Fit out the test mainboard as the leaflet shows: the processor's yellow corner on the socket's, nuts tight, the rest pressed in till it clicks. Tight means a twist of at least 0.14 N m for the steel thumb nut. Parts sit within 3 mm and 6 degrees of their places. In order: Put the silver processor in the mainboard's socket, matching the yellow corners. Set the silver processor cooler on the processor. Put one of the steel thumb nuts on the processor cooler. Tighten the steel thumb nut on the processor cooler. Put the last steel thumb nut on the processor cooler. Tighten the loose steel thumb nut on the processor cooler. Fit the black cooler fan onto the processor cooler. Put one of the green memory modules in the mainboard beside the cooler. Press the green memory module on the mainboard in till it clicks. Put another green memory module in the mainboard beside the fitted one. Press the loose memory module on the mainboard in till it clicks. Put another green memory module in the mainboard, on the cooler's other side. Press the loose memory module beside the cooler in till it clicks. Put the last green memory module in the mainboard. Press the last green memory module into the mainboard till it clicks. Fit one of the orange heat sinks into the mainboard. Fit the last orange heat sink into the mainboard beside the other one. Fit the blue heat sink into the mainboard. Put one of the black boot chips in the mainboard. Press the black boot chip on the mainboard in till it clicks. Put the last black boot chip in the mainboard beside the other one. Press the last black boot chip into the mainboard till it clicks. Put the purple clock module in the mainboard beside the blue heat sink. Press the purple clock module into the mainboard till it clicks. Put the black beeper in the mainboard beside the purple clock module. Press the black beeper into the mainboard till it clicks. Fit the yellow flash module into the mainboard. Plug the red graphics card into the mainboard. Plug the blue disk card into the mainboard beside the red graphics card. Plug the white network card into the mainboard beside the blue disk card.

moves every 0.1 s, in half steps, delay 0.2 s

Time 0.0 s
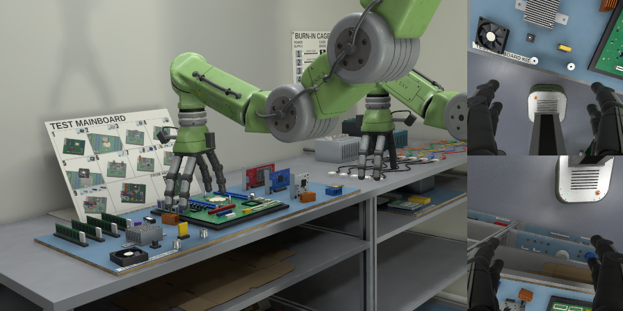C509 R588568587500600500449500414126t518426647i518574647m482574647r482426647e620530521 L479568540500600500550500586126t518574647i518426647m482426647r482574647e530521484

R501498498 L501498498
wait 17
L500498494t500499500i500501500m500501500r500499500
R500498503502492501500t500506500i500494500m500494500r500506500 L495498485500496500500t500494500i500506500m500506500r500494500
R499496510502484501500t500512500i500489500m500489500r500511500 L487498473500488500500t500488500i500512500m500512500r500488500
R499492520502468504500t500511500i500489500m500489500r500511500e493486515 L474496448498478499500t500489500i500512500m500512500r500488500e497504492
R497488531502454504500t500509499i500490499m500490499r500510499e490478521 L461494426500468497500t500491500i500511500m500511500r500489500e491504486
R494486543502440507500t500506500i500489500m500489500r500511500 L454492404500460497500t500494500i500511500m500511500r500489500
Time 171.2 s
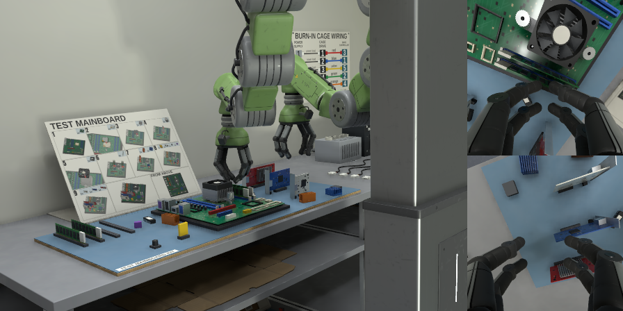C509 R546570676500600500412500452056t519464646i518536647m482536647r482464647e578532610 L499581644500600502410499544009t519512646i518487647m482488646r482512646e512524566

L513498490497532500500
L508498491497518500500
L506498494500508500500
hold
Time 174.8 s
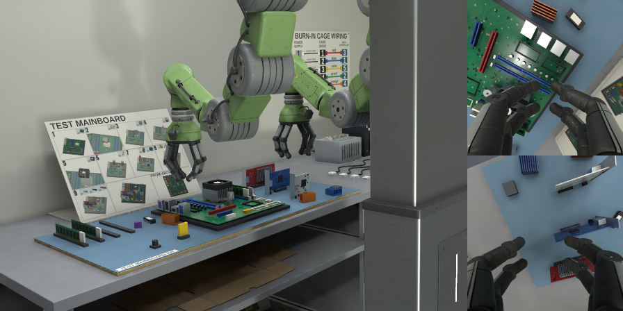C509 R546570676500600500412500452056t519464646i518536647m482536647r482464647e578532610 L464573619500600501403500524014t519515647i518485646m482485647r482515647e499529552

L393500436500448500500
L391498434499448501500
L391498434499450501500
L394498434499452501500
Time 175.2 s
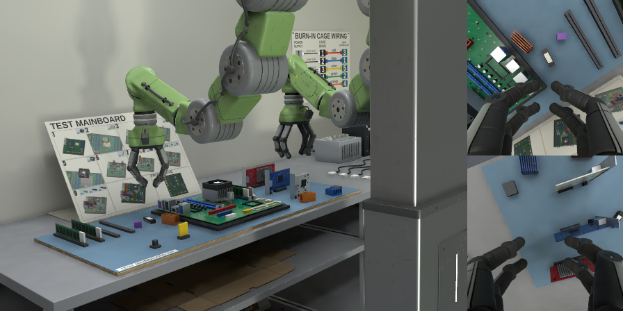C509 R546570676500600500412500452056t519464646i518536647m482536647r482464647e578532610 L441573606501600501401501486014t519515647i518485646m482485647r482515647e489529548

L394498434500454503500
L395498436500458503500
L404500441501464501500
L418506449501470501500
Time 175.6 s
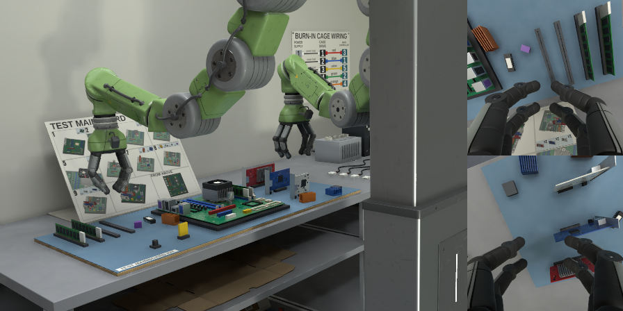C509 R546570676500600500412500452056t519464646i518536647m482536647r482464647e578532610 L419573592500600500412500453014t519515647i518485646m482485647r482515647e478525545

L443526464499478501500
L464546477499482501500
L484548490500488503500
L497540497501492501500
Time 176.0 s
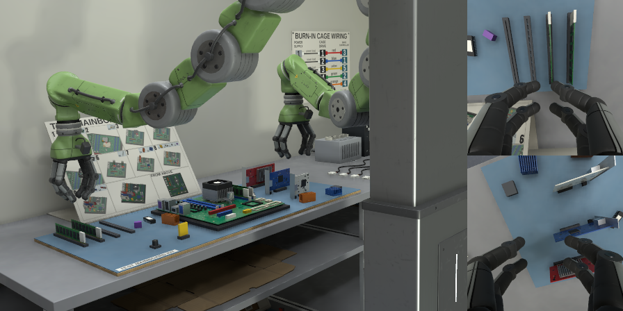C509 R546570676500600500412500452056t519464646i518536647m482536647r482464647e578532610 L401576582501600500424501435014t519515647i518485646m482485647r482515647e467518542

L503526500
L504514498
hold
hold
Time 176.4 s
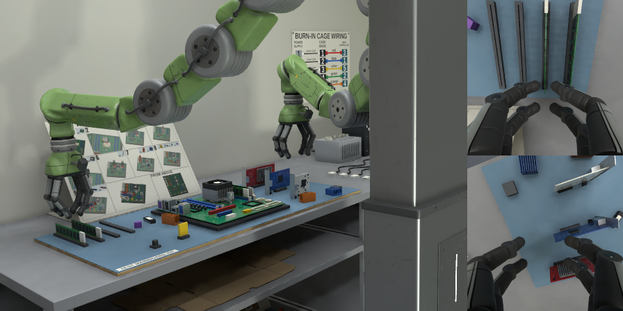C509 R546570676500600500412500452056t519464646i518536647m482536647r482464647e578532610 L399585581501600500429501430014t519515647i518485646m482485647r482515647e465517542

hold
L503498500
L503500500
L503506500
L503512500
